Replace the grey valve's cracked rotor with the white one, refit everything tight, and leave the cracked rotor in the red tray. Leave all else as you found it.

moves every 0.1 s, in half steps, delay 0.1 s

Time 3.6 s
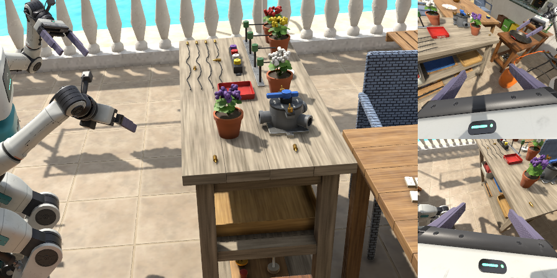C531 R420689593519566573594509467128e346686532 L362681721564551442455463419128e292711786

hold
R500496500 L500496500
R500486500e500486500 L500486500e500486500
R500474500e499470499 L500474500e499474499
R500462500e499460499 L500462500e499462499
R500452500e504458501 L500454500e501452501
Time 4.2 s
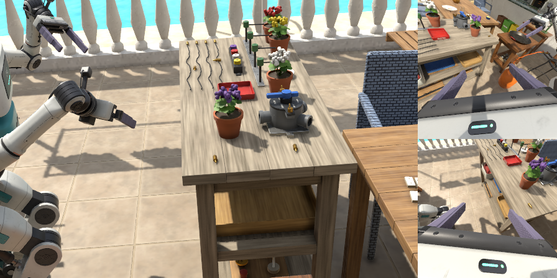C531 R420685593519566573594509467128e346683532 L362676721564551442455463419128e292708786

R500446500e508460506 L500446500e504446504
R500452500e506460503 L500452500e503452503
R500460500e501460501 L500460500e500460500
R500462500e500460500 L500460500e500462500
R500460500e500460500 L500460500e500460500
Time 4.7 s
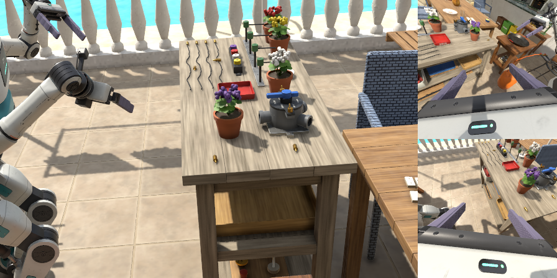C531 R420672593519566573594509467128e347672533 L362663721564551442455463419128e293695787

R500462500e499460499 L500464500e499464499
R500460500e500460500 L500460500e500462500
R500462500e500460500 L500460500e500460500
R500462500e500460500 L500460500e500460500
R500460500e500460500 L500460500e500462500
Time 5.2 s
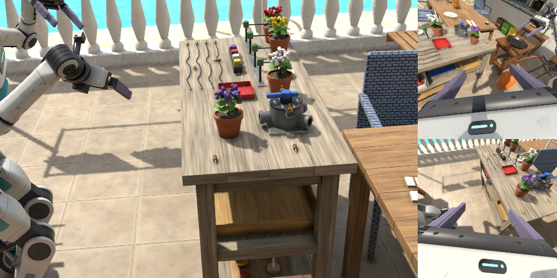C531 R420661593519566573594509467128e347661533 L362652721564551442455463419128e293684787

R500460500e500460500 L500462500e500462500
R500466500e499462499 L500466500e499466499
R500474500e490460496 L500474500e494474494
R500488500e490472496 Le493486496
Re499490499 L500498500
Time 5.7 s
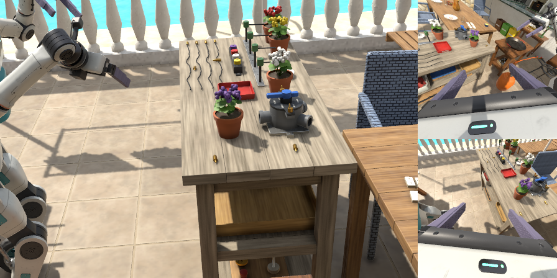C531 R420652593519566573594509467128e346650532 L362643721564551442455463419128e292674786

hold
hold
hold
R500498500
B503500497
B511500490
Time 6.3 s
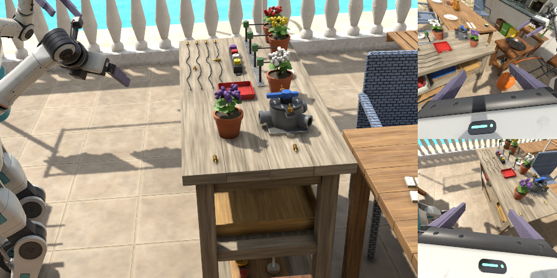C531 R420652593519566573594509467128e346649532 L362643721564551442455463419128e292674786

B520500482
B530499473
R501502499 B539499465
L503500497 B547498458
B553498452
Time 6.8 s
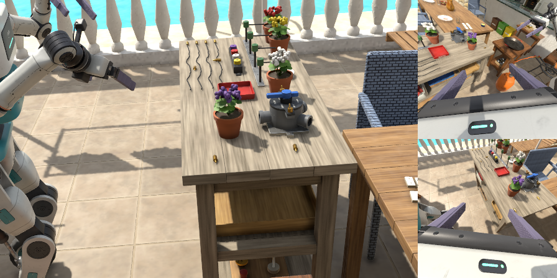C531 R426652585525566571591509460128e348649530 L379643718559551437449463422128e315674788

B558497447
B563497443
B566496440
B567496439
R499500499 B567496439
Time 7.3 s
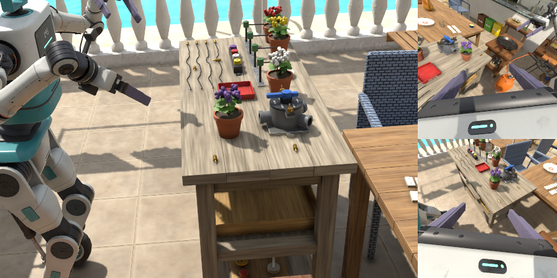C531 R443652560540566563579509440128e354649524 L428643700543551425432463436128e387674782

B566496440
R499500499 B563497442
B559497446
B554497451
B548498457
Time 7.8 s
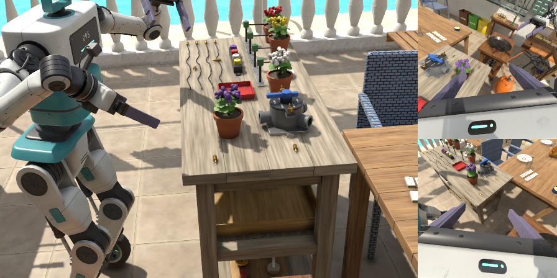C531 R452652533553566553564509424128e357649517 L468643672525551418420463453128e445674762

R500500500 B540499463
B531499471
B522499479
R497498503 B513500488
R500498503 L497498503
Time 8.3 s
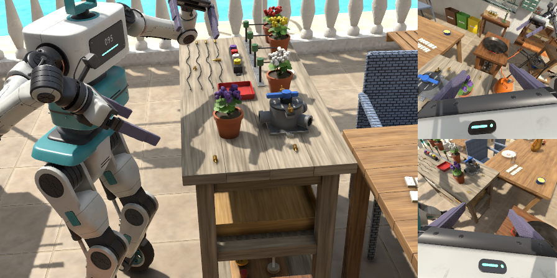C531 R455652519559566547556509417128e358649514 L486643655516551415415463462128e468674750

L499500504
hold
hold
L501500499
hold
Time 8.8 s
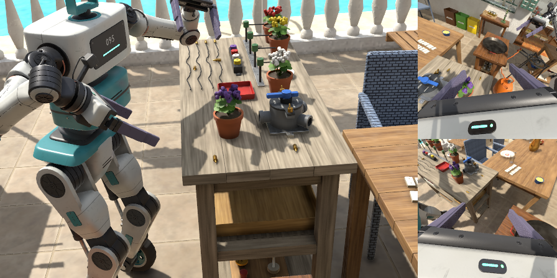C531 R455652518559566546555509417128e359649514 L487643655516551415415463462128e470674749

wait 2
L501500499
L506500497501500501500
L511502494501498504500
L517504489501498507500
L526508483503496509500
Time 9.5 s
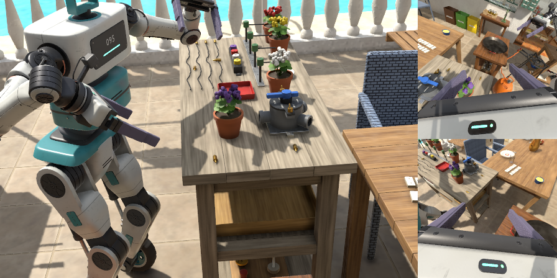C531 R455652518559566546555509417128e359649514 L488643654515552416416462462128e471673749

L533510479503496511500
L538514476504494513500
L545520472507492513500e520482483
L551528469510490513500e520478486
L555534471513488513500e523476480
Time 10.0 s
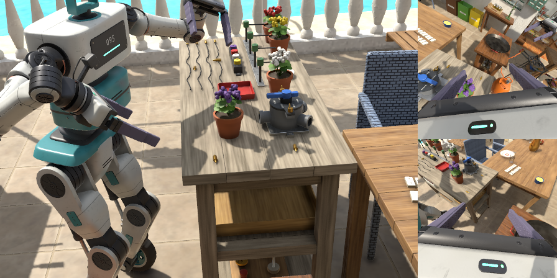C531 R455652518559566546555509417128e359649514 L499648647513558419423454455128e477668744

L560542472515486513500e523472480
L565548475518484513500e523468480
L569554479520482511500e523464478
L571558486523480509500e520466480
L575562496525478506500e518462482
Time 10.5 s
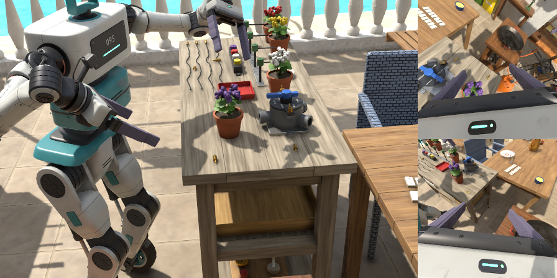C531 R455652518559566546555509417128e359649514 L514659641515571431435454439128e482662739

L576562506527476502500e516460485
L576558517527476499500e514462483
L576554529527476499500e511462486
L576548537527474496500e509462489
L573538546524476493500e507464490
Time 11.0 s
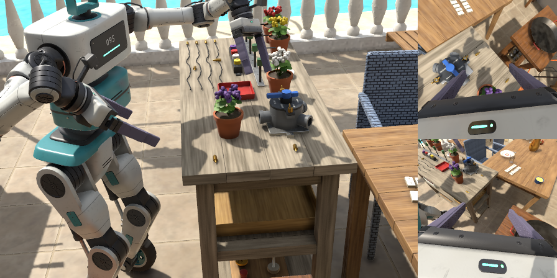C531 R455652518559566546555509417128e359649514 L535676644525586455452470418128e487651734

L566530550523478492500e506466492
L559522551523478492500e506472489
L553516548520482492500e504474487
L544510544516486493500e500476497
L534506537511488494500e501480496
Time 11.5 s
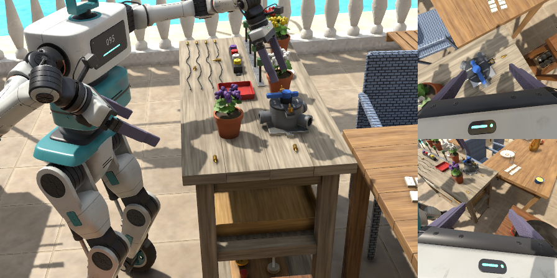C531 R455652518559566546555509417128e359649514 L553684657537591481469493405128e488642731

L524502527507490496500e501486496
L513500513506494497500
L504500504
hold
hold
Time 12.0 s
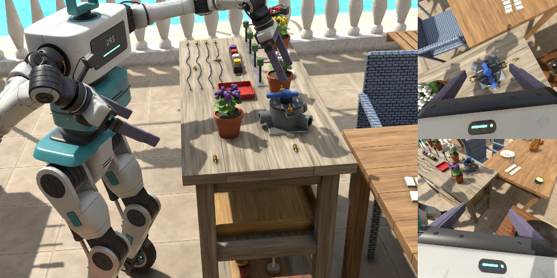C531 R455652518559566546555509417128e359650514 L558685663541591490476500403128e488639730

hold
hold
L503520506500500500460
L506544509500500500460
L504564504500500500460
L500574500
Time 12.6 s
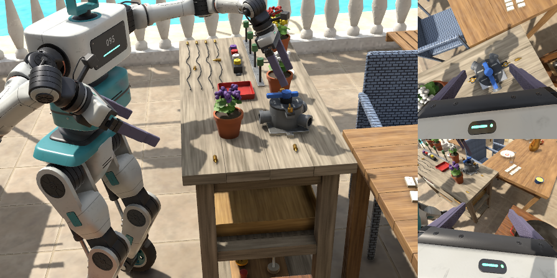C531 R455652518559566546555509417128e359650514 L559693664541591490476500403128e488643731

L500568500
L500554500
L500534500499502499460
L500518500500502500460
L500506500500500500460
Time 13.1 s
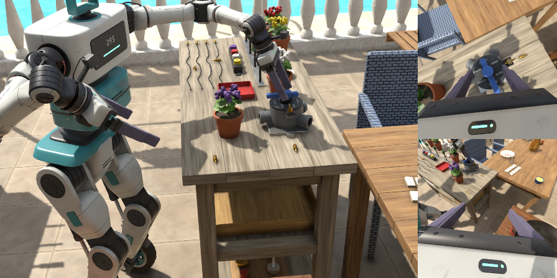C531 R455652518559566546555509417128e359650514 L559705664541590490475500403076e488648732

L499502499500500500460
L500500500500500500460
L501500501500500500490
L500500500500500500490
L500496500500500500490
L500488500
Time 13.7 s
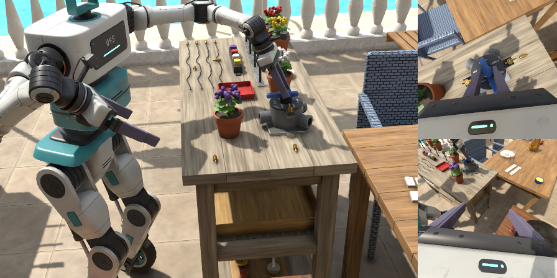C531 R455652518559566546555509417128e359650514 L559706664541591490475500403032e488648732

L500476500
L497464497
L490444479500504500500
L483426455500508500500
L475426432500508500500
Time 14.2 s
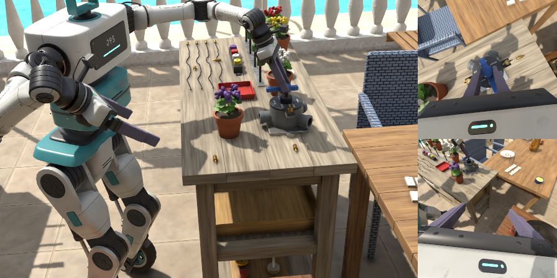C531 R455652518559566546555509417128e359650514 L558698662541591489474500403032e488645731

L469436418500508500500
L464452406500510500500
L461468401500512500500
L462496399500510500500
L462522402500510500500e507500431
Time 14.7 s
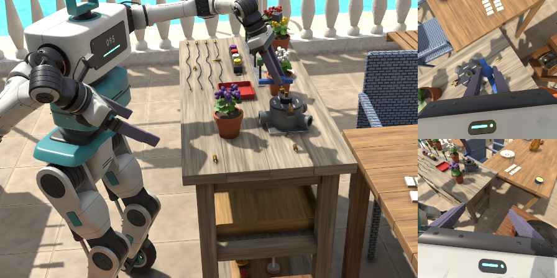C531 R455652518559566546555509417128e359650514 L550682639540591486465500406032e492638715

L467554412500510500500e503512446
L474576428497510500500e503532458
L479594448497506500500
L485602462500506500500
L490606473
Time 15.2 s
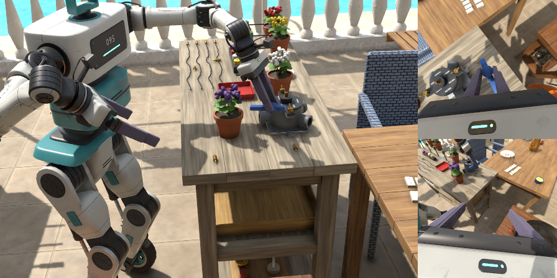C531 R455652518559566546555509417128e359649514 L542698618538591482458500409032e493644701

L493608482499504499500
L496606490
L499598496
L497572497
L499546499500502500524
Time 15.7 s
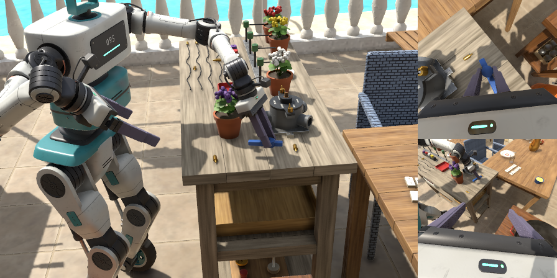C531 R455652518559566546555509417128e359649514 L540727613538590481456500410032e492658697

L500524500
L501512501
hold
hold
L500500500
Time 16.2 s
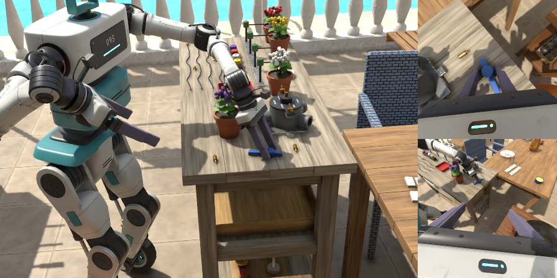C531 R455652518559566546555509417128e359649514 L540734613538590481455500411056e491661696

hold
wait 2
L500478500
L501454501500500500497
L510432510
L520418520
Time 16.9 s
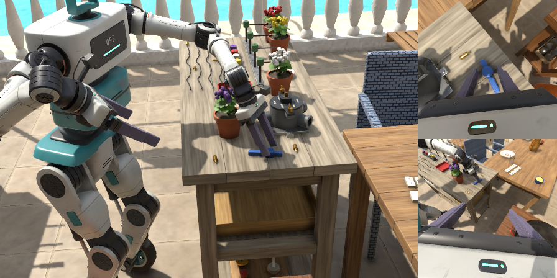C531 R455652518559566546555509417128e359649514 L540729613538590481455500411056e491659697

L534418534501498501496
L548426546501498501491
L555436553
L559444560499500501496
L563456564
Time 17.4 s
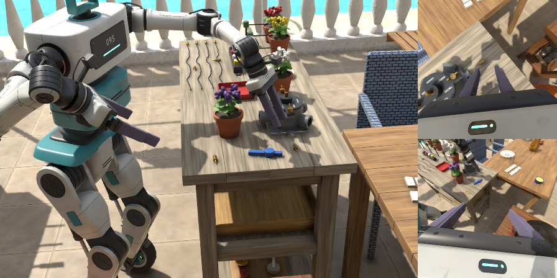C531 R455652518559566546555509417128e359649514 L550709623538591481455500410044e493650704

L565470563
L555496553
L541520538501498499500
L520536520
L506538506
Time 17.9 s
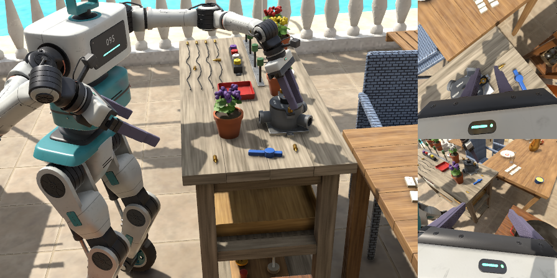C531 R455652518559566546555509417128e359649514 L565704638537591481456500410040e493648709

L500530500
L500518500
L500508500
hold
hold
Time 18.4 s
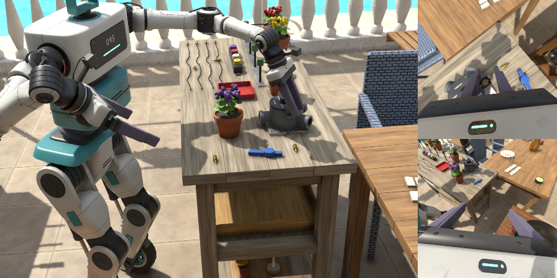C531 R455652518559566546555509417128e359649514 L566711639538591482456500410040e493651709

L472500525
L442498546499502501500
L428498532e488492571
L426500497e493492535
L459500459
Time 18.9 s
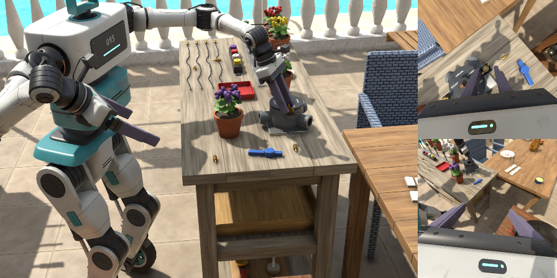C531 R455652518559566546555509417128e359649514 L556711645538591481455499410040e491650722

L499500436
L543500441
L571500461
L569500499
L546500538
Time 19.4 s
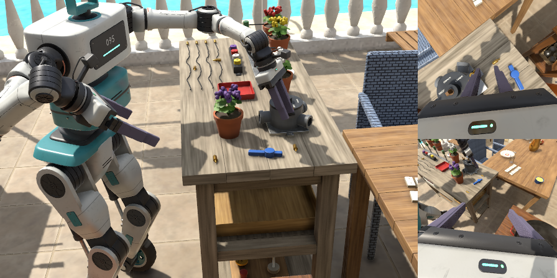C531 R455652518559566546555509417128e359650514 L559711633537591481455500410040e493650709

L504498561
L464498566
L433502541
L426504508
L455502463
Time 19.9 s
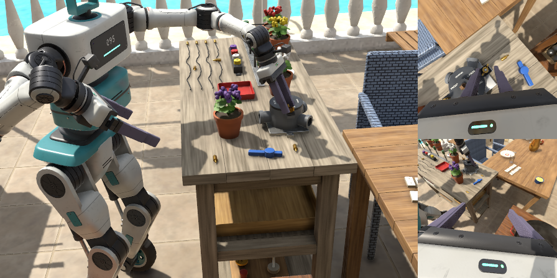C531 R455652518559566546555509417128e359650514 L556710645537591481455499411040e491650721

L493502439
L539500439
L570500459
L569498496
L549500536
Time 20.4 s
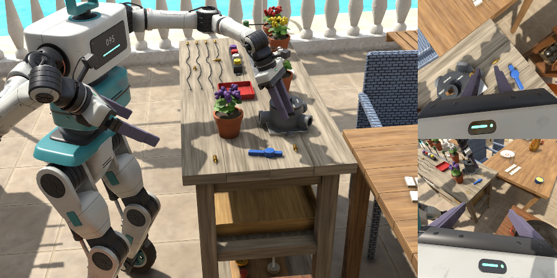C531 R455652518559566546555509417128e359650514 L559711633537591481456499410040e493650709

L507498561
L466500568
L435504542
L424506508
L452500466
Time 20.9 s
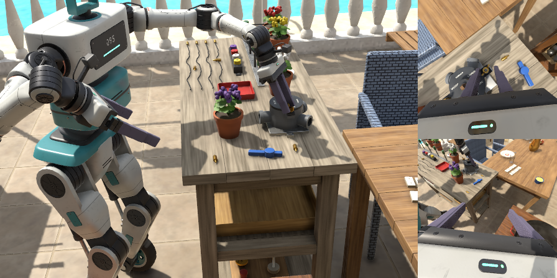C531 R455652518559566546555509417128e359650514 L557710645537591481455499410040e491651721

L489502441
L536500439
L567500457
L572498493
L552500533
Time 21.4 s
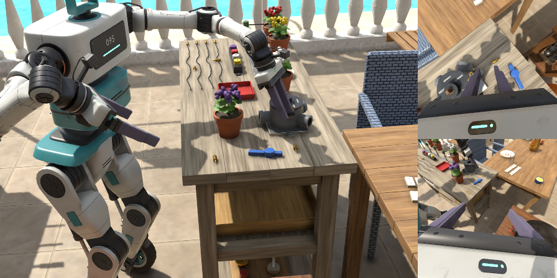C531 R455652518559566546555509417128e359650514 L558710633537591481456500410040e493651709

L511498559
L470500566e490496583
L436504546
L424506519
L448502470500500500500
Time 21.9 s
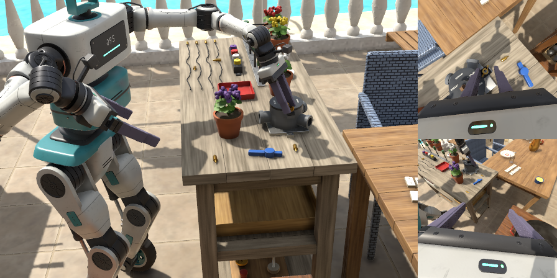C531 R455652518559566547555509417128e359649514 L557710644538591481455499410040e491650721

L483502441
L530502437
L567500454
L572498491
L552500530
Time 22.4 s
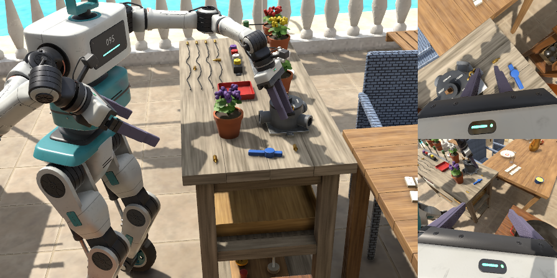C531 R455652518559566546555509417128e359649514 L558710633537591481456500410040e493651710

L511500557
L476500563500500497460
L476500547
L490500527501498501500
L500496506
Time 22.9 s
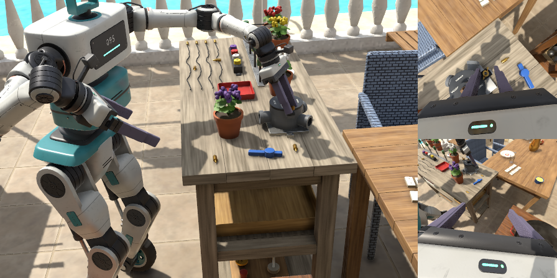C531 R455652518559566546555509417128e359649514 L560710644538590480455500411040e491651719

hold
hold
hold
hold
hold
L500486500
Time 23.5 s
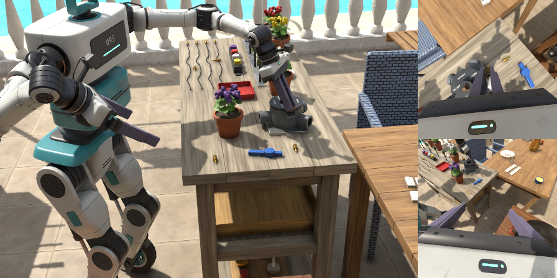C531 R455652518559566546555509417128e359649514 L561710645538591481456500410016e491651719

L499476499
L492476489500492500500
L483490474500482500500
L475518460501476501500
L469546455501472501500
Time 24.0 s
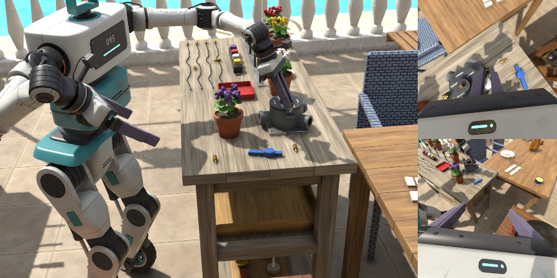C531 R455652518559566546555509417128e359649514 L558706641539591484464499407016e492649716

L471568456500474500500
L475576463499478499500
L482580476500484500500
L490576484500488500500
L496562493
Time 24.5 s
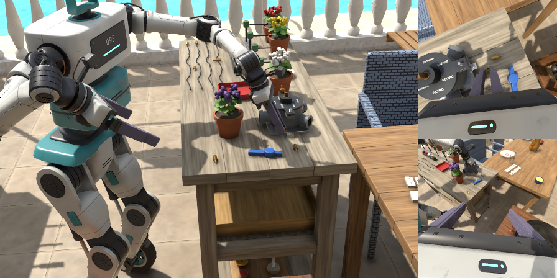C531 R455652518559566546555509417128e359649514 L552725631541591493484500401016e492656704

L499542499499498499520
L500524500
L499512499
L499504499
hold
